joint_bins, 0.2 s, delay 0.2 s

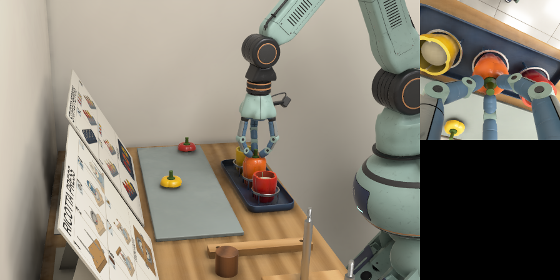R joints -17 8 122 -4 41 -74, 354 110 100, 0 1 -100, -6 100 0, 20, tips 0 -18 146, 16 9 147, -16 9 147. Torso joints 253. Camera 482 1495 616, -1 -94 -33, -100 0 2

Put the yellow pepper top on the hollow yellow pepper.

131 135 109 132 140 120 46 128 128 128 128 128 128 128 128 128 128
